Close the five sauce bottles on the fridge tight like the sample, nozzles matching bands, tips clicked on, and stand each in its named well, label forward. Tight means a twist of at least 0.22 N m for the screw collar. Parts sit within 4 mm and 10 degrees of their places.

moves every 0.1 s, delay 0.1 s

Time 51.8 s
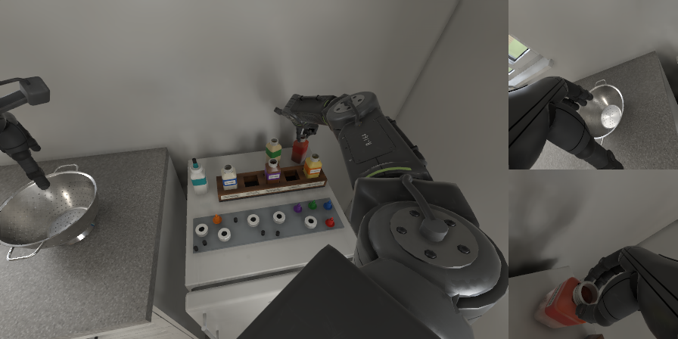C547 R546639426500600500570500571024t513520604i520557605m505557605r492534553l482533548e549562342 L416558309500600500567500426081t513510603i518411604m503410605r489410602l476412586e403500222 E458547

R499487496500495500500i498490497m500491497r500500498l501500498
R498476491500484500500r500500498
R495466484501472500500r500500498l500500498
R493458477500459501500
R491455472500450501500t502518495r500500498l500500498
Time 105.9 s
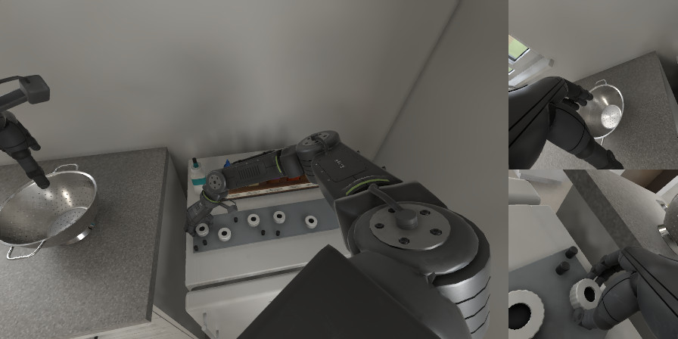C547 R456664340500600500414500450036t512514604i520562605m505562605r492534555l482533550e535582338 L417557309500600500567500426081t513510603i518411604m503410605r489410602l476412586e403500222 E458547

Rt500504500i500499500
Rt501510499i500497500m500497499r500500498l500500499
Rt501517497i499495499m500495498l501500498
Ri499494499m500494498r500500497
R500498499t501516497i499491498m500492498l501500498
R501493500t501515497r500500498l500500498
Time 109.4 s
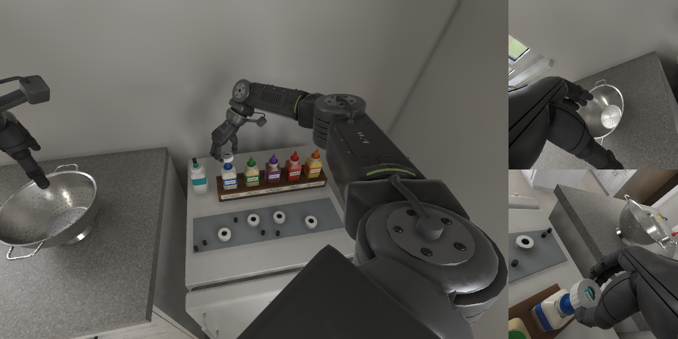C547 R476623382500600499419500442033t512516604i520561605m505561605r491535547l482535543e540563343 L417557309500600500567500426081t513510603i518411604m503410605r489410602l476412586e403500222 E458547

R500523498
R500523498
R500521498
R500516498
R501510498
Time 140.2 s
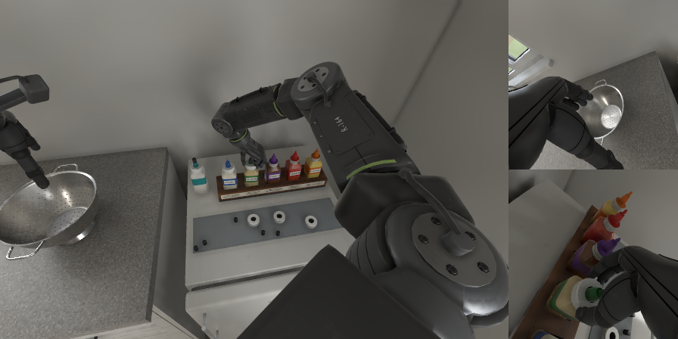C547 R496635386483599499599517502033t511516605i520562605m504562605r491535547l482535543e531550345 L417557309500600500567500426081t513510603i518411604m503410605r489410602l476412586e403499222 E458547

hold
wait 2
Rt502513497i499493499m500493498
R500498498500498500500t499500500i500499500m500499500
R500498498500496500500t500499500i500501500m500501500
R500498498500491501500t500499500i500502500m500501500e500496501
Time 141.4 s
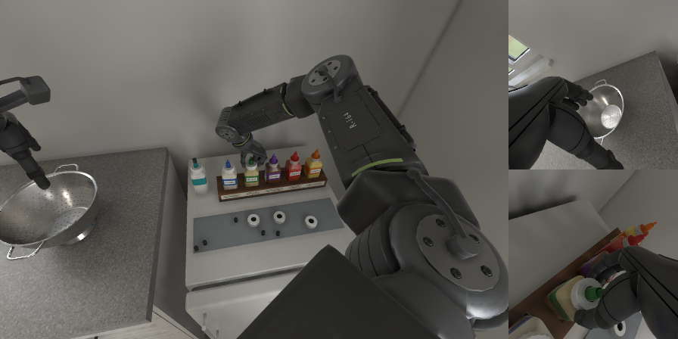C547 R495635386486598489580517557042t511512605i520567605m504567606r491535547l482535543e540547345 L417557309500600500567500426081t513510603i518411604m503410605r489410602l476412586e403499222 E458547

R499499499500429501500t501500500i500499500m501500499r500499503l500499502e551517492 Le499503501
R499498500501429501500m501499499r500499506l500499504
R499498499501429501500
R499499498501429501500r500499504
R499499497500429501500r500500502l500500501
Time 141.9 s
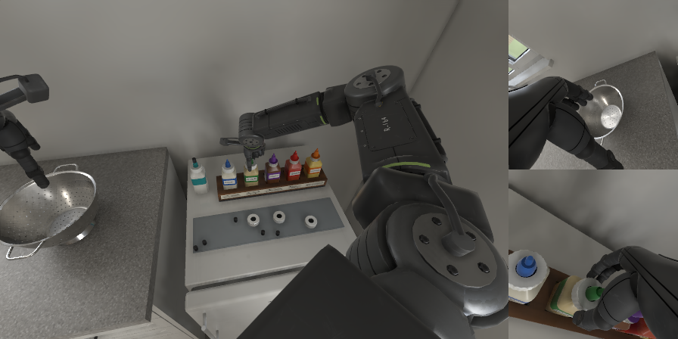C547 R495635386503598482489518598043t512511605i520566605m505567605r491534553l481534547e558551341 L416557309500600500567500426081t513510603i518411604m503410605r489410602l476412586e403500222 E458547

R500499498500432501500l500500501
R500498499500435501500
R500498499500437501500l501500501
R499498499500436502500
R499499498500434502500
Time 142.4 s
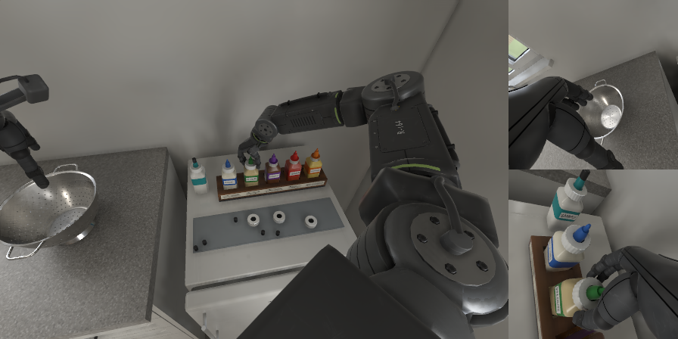C547 R495635386517598491416519551043t512511605i520566605m505567605r491534555l481534548e561552340 L416557309500600500567500426081t513510603i518411604m503410605r489410602l476412586e403500222 E458547

R499499497499432502500
R500499497500430501500l500499501
R499499496500428501500r500500501e455513509
R499499497500441501500e458509507
R499498497499464500500
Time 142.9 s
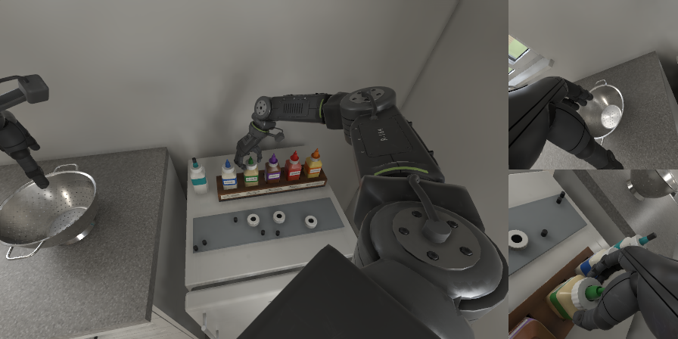C547 R495635386514598510417517447043t512511605i520566605m505567605r491534555l482533549e548560343 L416557309500600500567500426081t513510603i518411604m503410605r489410602l476412586e403500222 E458547

hold
R501498498500496499500
hold
hold
hold
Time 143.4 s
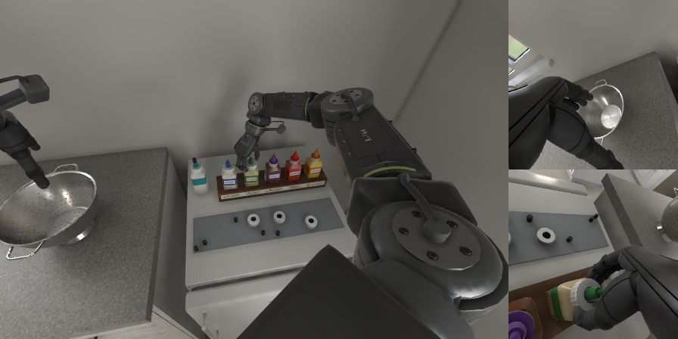C547 R495635386512599512430517430043t512511605i520566605m505567605r491534556l482533550e545560343 L417557309500600500567500426081t513510603i518411604m503410605r489410602l476412586e403500222 E458547

hold
R500499498500501500500t501503500i500497500m500498500
R500499498500502500500t501505500i500495500m500495500
R501499498500503500500i500495500
R500499498500505500500t500500499i500494500m500495500
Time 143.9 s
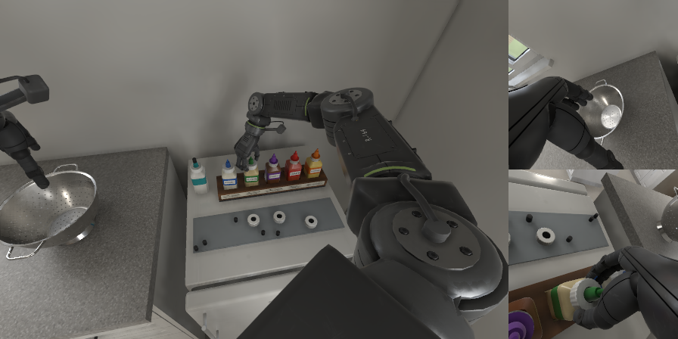C547 R495635386512599512429517431037t512514605i520563606m505564605r491534556l482533550e545560343 L416557309500600500567500426081t513510603i518411604m503410605r489410602l476412586e403500222 E458547

R500499499501510500500t500505499i500498499m500498499
R500499499501519500500t501515497i499494498m500495498r500500498l501500499
R500499500501537500500t503525494i499490498m500491497l501500498e522492497
R500499500500554500500t503526493i498488497m499488496r500500497
R501499500500567500500i498487497l501500498
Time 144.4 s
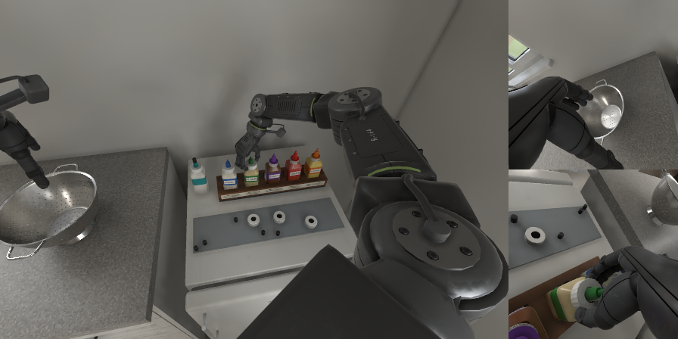C547 R495635386516598508412518455034t512516604i521562605m506563605r491534554l482533548e552558342 L417557309500600500567500426081t513510603i518411604m503410605r489410602l476412586e403500222 E458547

R501499500500571500500m499487496r500500498l501500498
R500499499501569501500m500488497r500500498e521481495
R500499499501565501500r500500498l500500498
R501499498501563501500e508493497
R501499499500563501500r500500498l500500498
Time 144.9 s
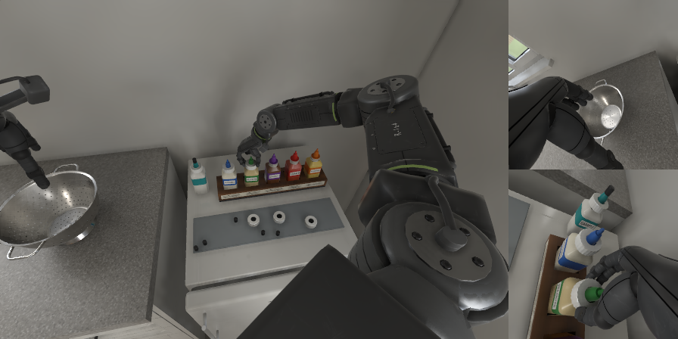C547 R495635386516598491415518550033t512516604i520562605m505563605r492534551l482533545e562552340 L416557309500600500567500426081t513510603i518411604m503410605r489410602l476412586e403500222 E458547

R501499499501566500500
R502499499501569500500m500487496r500501498l500501499
R502499499501572499500
R501499499501573499500e469503509
R502499498500573499500
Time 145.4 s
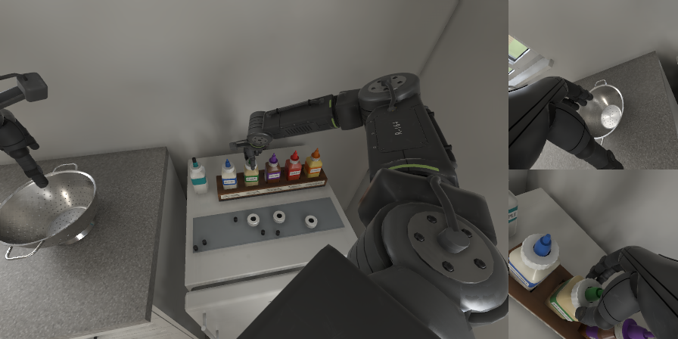C547 R495635386499598482497518598033t512516604i520562605m505563605r492534549l482534544e557553342 L416557309500600500567500426081t513510603i518411604m503410605r489410602l476412586e403499221 E458547

R501499497500573499500t504524493r500501499l500501499e456500510
R501499496499573498500e449492509
R501499496499573498500e445486507
R501498497500562498500e453490504
R500498497500539498500
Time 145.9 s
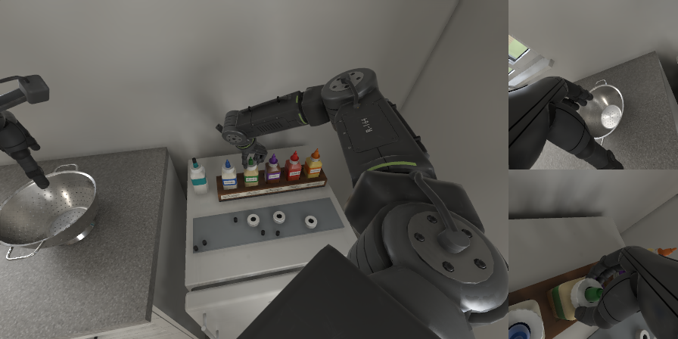C547 R495636386485598489580519558033t512516604i520561605m506563605r492535548l482535543e542552344 L416557309500600500567500426081t513510603i518411604m503410605r489410602l476412586e403500222 E458547

R500498497500518499500
Rt511524493r500501499
Rt513524494m499486496
hold
R500498496499504500500t514524493
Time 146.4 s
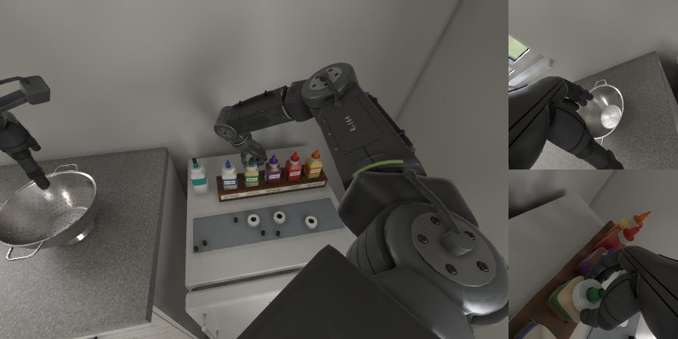C547 R495636386483598496594517528032t507517604i522560605m506563605r492536547l482535543e535550345 L417557309500600500567500426081t513510603i518411604m503410605r489410602l476412586e403500221 E458547

R500498496499510500500
R500498496499513500500t515525493i496487497e490501500
hold
R500498496499506500500
hold
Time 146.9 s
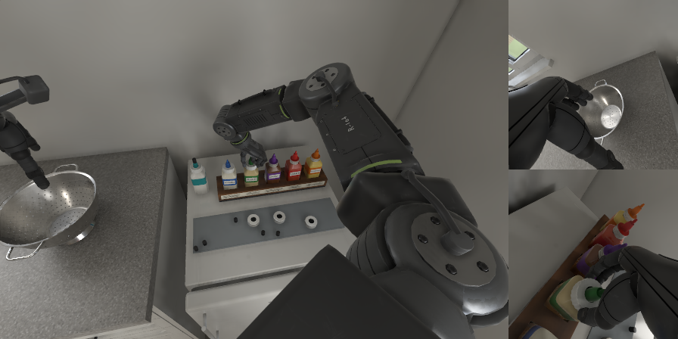C547 R496635386483598498597517517033t509517604i521561605m506562605r492536547l482535543e534550345 L417557309500600500567500426081t513510603i518411604m503410605r489410602l476412586e403500221 E458547

hold
Rt514525492
R500498498500505500500
R500498498500515500500e487499500
R500498498500519500500
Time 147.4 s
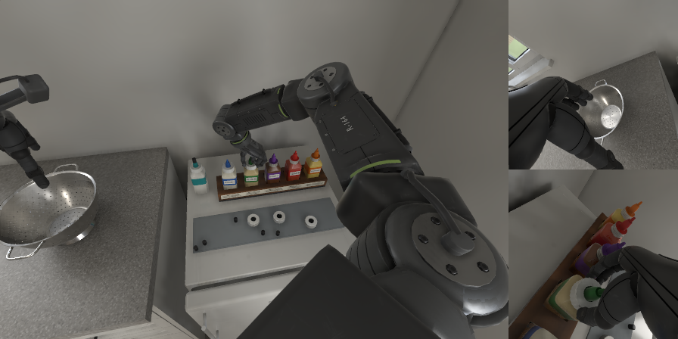C547 R496635386483599498597517514033t510516604i521562605m506562605r492536547l482535543e533550345 L416557309500600500567500426081t513510603i518411604m503410605r489410602l476412586e403499222 E458547

R499498499500515500500e486497499
hold
Rt505525493m499487496
Rt498520494
Rt495519495
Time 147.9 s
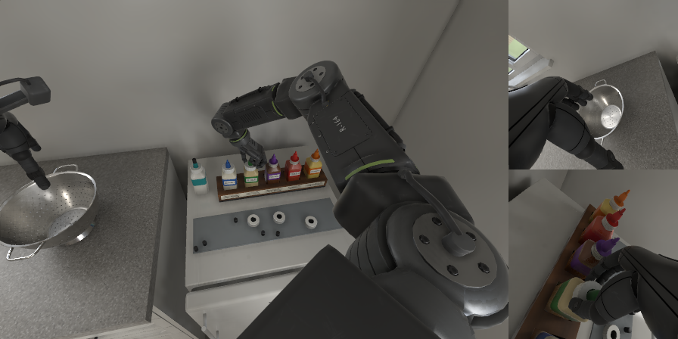C547 R495636386483599500599517499028t523520604i519559605m505562605r492536547l482535543e529550344 L417558309500600500567500426081t513510603i518411604m503410605r489410602l476412586e403500221 E458547

Rt497511498i499494499m500493498
R500499496500499500500t501501500i500499500m500499500
R500499496500497501500t502500500i500501500m500501500
R500499497500494501500t501500499i500502500m500501500
R500497498500489499500t500499500i500502500m500502500
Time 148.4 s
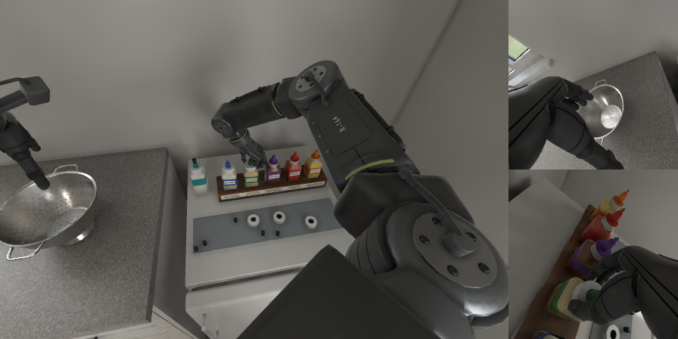C547 R495636386483598500598517501032t524518604i520561605m505563605r492536547l482535543e530549345 L416557309500600500567500426081t513510603i518411604m503410605r489410602l476412586e403500221 E458547

R499495498500479496500t500498500i500502500m500502500
R499493498501471494500t496490500i500508500m500508500r500500501l500499502
R499492498502467493500t492488500i500512499m500509500r500498505l500499504
R499489498502472493500t492491500m500506500r500499504e501487499
R499481498502483493500t494496500i500504500r500497504
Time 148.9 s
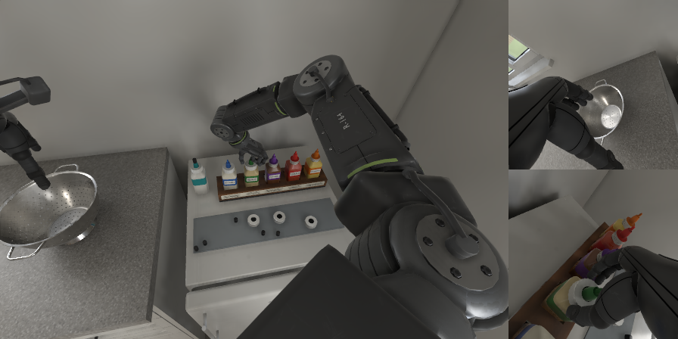C547 R496634386489599497595512530048t520510604i520570605m505571605r492535549l482534545e532547345 L417558309500600500567500426081t513510603i518411604m503410605r489410602l476412586e403500222 E458547

R500475496503489494500t496499500i500499500r500498503l501499503
R500471491504487494500l501499503
R500475484504477495500i500499500e512475497
R501484476502464496500r500501501
R502494470501454498500l500500501
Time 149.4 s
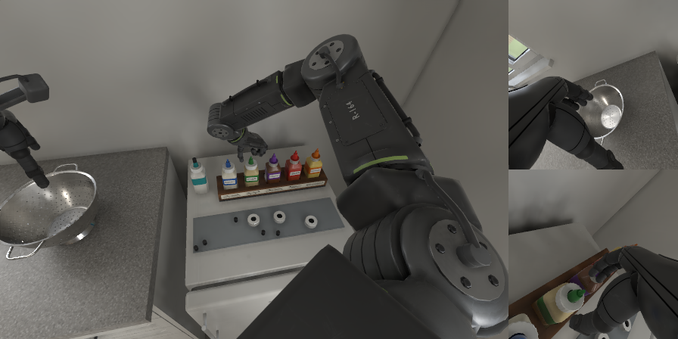C547 R496623383499600500581501559054t513506604i520573605m505573605r492533554l482533549e536536344 L417557309500600500567500426081t513510603i518411604m503410605r489410602l476412586e403499222 E458547

R503504465499447499500r500501501e543500496
R502513463499445500500e552518495
R502525463499444501500r500500501e558536492
R502535464500445501500e556545489
R502542465500445501500e550545485 Le499503501
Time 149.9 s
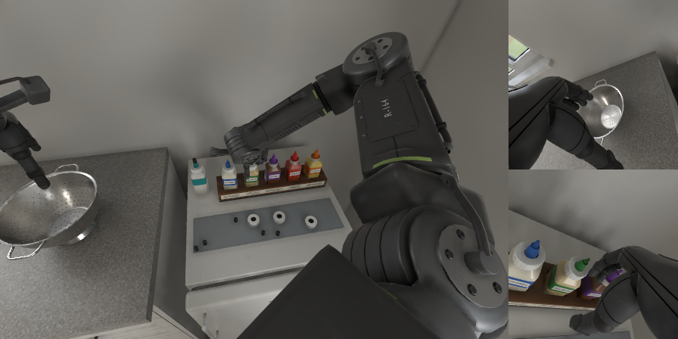C547 R496628369501600500514500599054t513506604i520573605m505573605r492534555l482533550e558544341 L416557309500600500567500426081t513510603i518411604m503410605r489410602l476412586e403500222 E458547

R503544465500445501500e542539483
R503546464500444501500e536534482
R504546466500447501500e527530484
R504546469500452501500e515526489
R504541476500462501500e504519495
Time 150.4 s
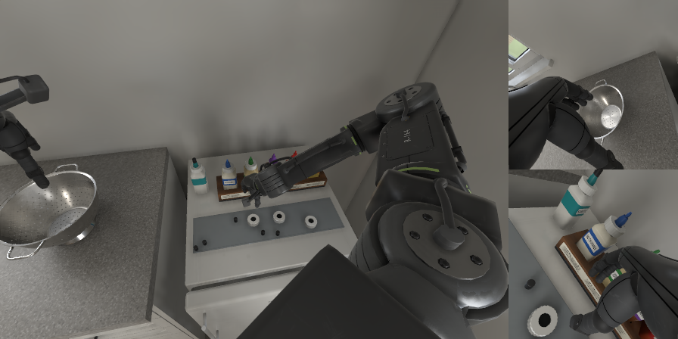C547 R497648354501600500438500578054t513506604i520573605m505573605r492534555l482533550e572559335 L416557309500600500567500426081t513510603i518411604m503410605r489410602l476412586e403500222 E458547

R503531484499475501500
R502520492499487500500
R501510496
R500504498500499500500
hold
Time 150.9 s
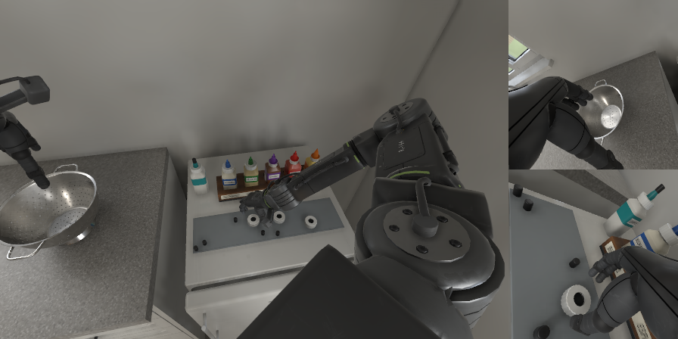C547 R498658349500600500417500556054t513506604i520573605m505573605r492534555l482533550e571562335 L416557309500600500567500426081t513510603i518411604m503410605r489410602l476412586e403500222 E458547

hold
hold
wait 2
R501500500
hold
hold
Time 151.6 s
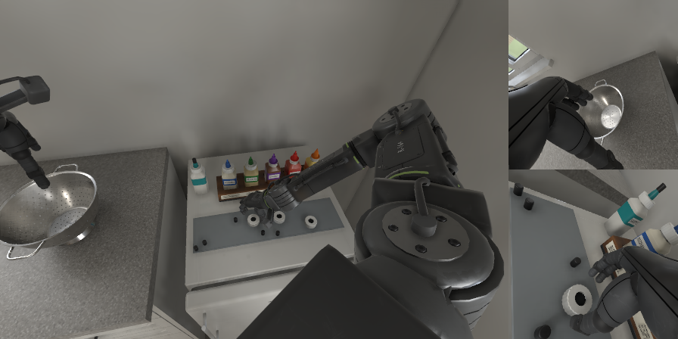C547 R498659349500600500418500557054t513506604i520573605m505573605r492534555l482533550e571562335 L416557309500600500567500426081t513510603i518411604m503410605r489410602l476412586e403500222 E458547

hold
R500506498t499504500i500497500m500498500
R500513498t499506500i500494500m500495500
R500516498t500506500
R499514498t500505500i500495500m500495500
R500508499t500504500i500495500m500495500
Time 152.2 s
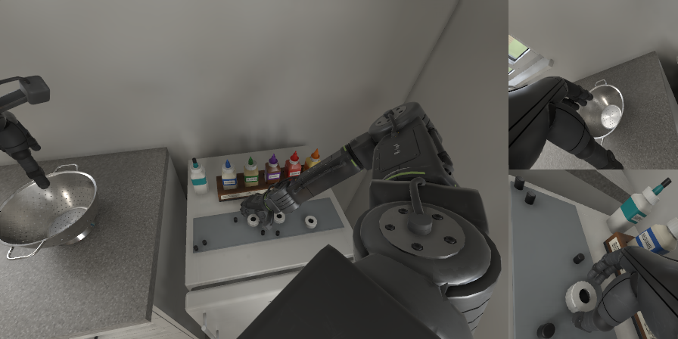C547 R498663349500600500418500557044t513511604i520567605m505568605r492534555l482533550e569565335 L416557309500600500567500426081t513510603i518411604m503410605r489410602l476412586e403500222 E458547

Rt500504500m500495500
Rt500504500i500496500m500495500
Rt500504500i500496500m500496500
Rt500500501i500501500m501500500
Rt500506499i500498500m500498499r500500499l500500499
Rt501512498i499495500m500495499r500500497l500500498
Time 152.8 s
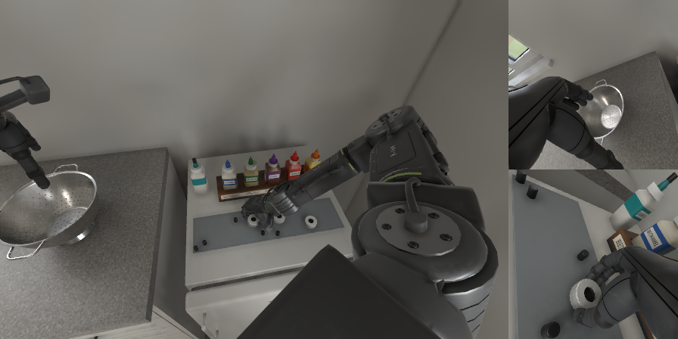C547 R498664349500600500418500557036t513514605i520563605m505563605r492534555l482533550e568566335 L416557309500600500567500426081t513510603i518411604m503410605r489410602l476412586e403500222 E458547

R500498499t501515497i499493499m500493498l501500498
R500493499r500500497l501500498
R499484500t501515497i499492498m500491498l501500498
R498468506500498500500r500500498l500500498
R497455513500495500500r500500498l500500498
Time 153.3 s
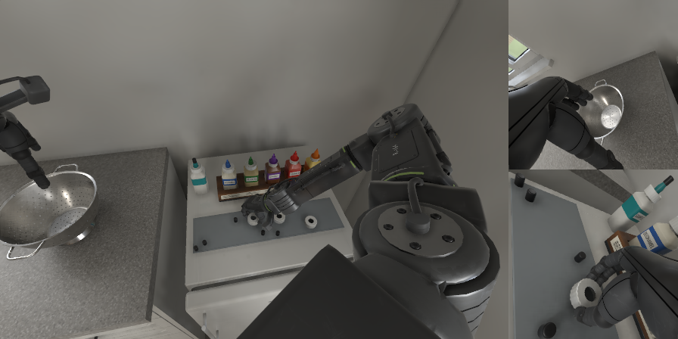C547 R497660350500600500417500556033t513516604i520562605m505562605r492533551l483533546e570563335 L416557309500600500567500426081t513510603i518411604m503410605r489410602l476412586e403500222 E458547

R497450524500489500500e513473497
R496452532500484500500i500493499r500500498l500500498e507471500
R497456536500481500500e498469503 Le500501502
R499460535500481500500e494471504 Le500500501
R503465532500482500500r499501499l500501499e498481501
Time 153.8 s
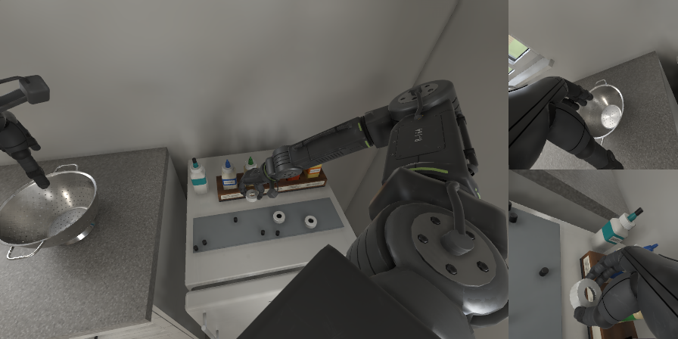C547 R496642361501600500408501540033t513516604i520561605m505562605r492533549l482533544e573553335 L416557309500600500567500426081t513510603i518411604m503410605r489410602l476412586e402500222 E458547

R504467528500482501500e503494500
R506468525500480501500e504504498 Le500500500
R513466530500471500500e499507501 Le500500500
R522464538500460500500r500501499l500501499
R531470541500451501500
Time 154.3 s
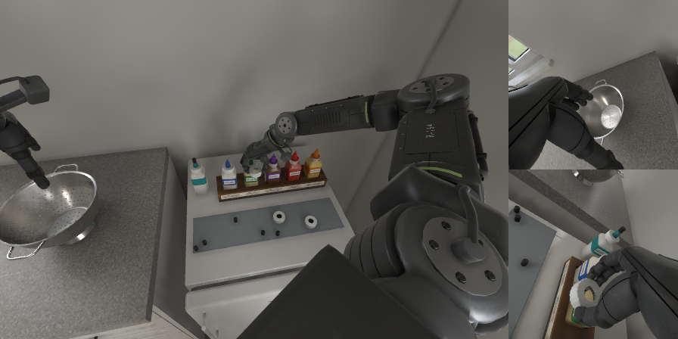C547 R501627377502600500400502501033t513516604i520561605m505562605r491534548l482534543e573550335 L416557309500600500567500426081t513510603i518411604m503410605r489410602l476412586e403500222 E458547

R536480538499447501500
R534490529499454501500
R527495518500465501500
R516498508500480500500
hold
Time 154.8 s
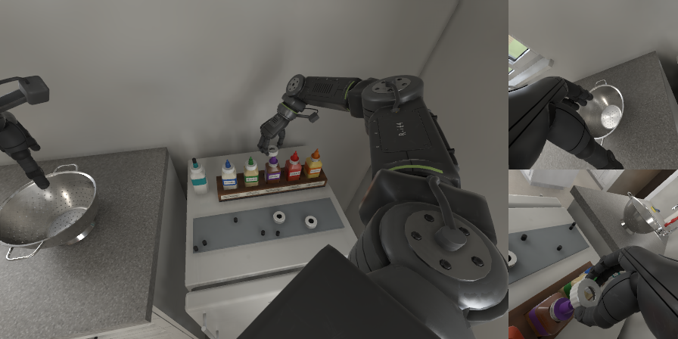C547 R514621389499600500416499446033t513516604i520561605m505562605r492535547l482535543e561553340 L416557309500600500567500426081t513510603i518411604m503410605r489410602l476412586e403500221 E458547

hold
hold
hold
hold
hold
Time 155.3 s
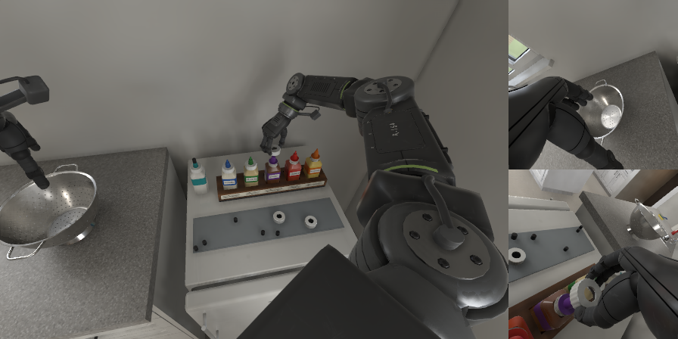C547 R515621390500600500418500442033t513516604i520561605m505562605r492535547l482535543e558554341 L416557309500600500567500426081t513510603i518411604m503410605r489410602l476412586e403500222 E458547

hold
R501498497
hold
hold
R500499498
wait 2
